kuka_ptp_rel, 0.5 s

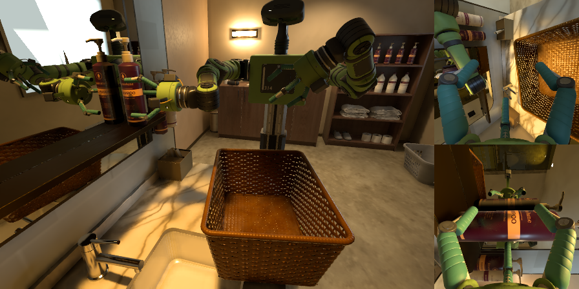R joints 96 10 -122 33 -147 103 -19, 662 -405 1229, 9 -100 -1, 51 3 86, 102. L joints 85 13 -44 53 -76 102 -113, 552 3 1227, -21 -73 -66, -43 67 -61, 102. Torso joints 798. Camera 1227 17 1357, -88 -25 -40, -27 96 -1

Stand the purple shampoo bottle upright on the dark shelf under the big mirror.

R: PTP_REL {A1 6.63, A2 -0.23, A3 -2.30, A4 14.83, A5 4.73, A6 0.70, A7 -2.42}
L: PTP_REL {A1 0.10, A2 -0.21, A3 -0.08, A4 -0.35, A5 -0.09, A6 -0.02, A7 -0.13}
